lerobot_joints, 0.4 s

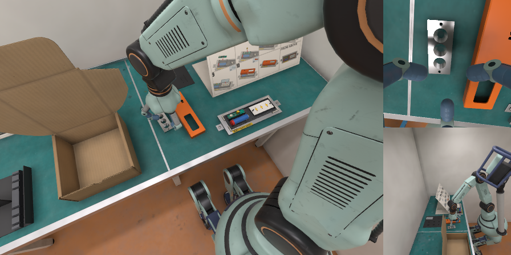R joints -22 2 120 -7 46 136, 357 134 55, 1 0 -100, -33 -94 0, 50, tips 0 -34 134, 28 17 134, -29 17 134. Torso joints 73. Base. Head -25 63. Camera 64 184 547, 41 -19 -89, -42 -91 0
{"j1.pos": -21.8, "j2.pos": 1.7, "j3.pos": 119.7, "j4.pos": -7.3, "j5.pos": 46.3, "j6.pos": 135.6, "grip.pos": 35, "thumb_x.pos": 0.0, "thumb_y.pos": -33.5, "thumb_z.pos": 133.9, "index_x.pos": 28.3, "index_y.pos": 16.8, "index_z.pos": 134.1, "middle_x.pos": -28.6, "middle_y.pos": 16.8, "middle_z.pos": 134.4, "t1.pos": 73.0, "forward.pos": 0.0, "left.pos": 0.0, "turn_left.pos": 0.0, "pan.pos": -24.8, "tilt.pos": 63.0}

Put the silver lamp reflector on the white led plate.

{"j1.pos": -22.7, "j2.pos": 5.9, "j3.pos": 120.0, "j4.pos": -7.2, "j5.pos": 42.1, "j6.pos": 135.4, "grip.pos": 35, "thumb_x.pos": 0.0, "thumb_y.pos": -33.7, "thumb_z.pos": 134.0, "index_x.pos": 28.4, "index_y.pos": 17.0, "index_z.pos": 134.2, "middle_x.pos": -28.8, "middle_y.pos": 17.0, "middle_z.pos": 134.5, "t1.pos": 73.0, "forward.pos": 0.1, "left.pos": 0.0, "turn_left.pos": 0.0, "pan.pos": -24.7, "tilt.pos": 63.0}
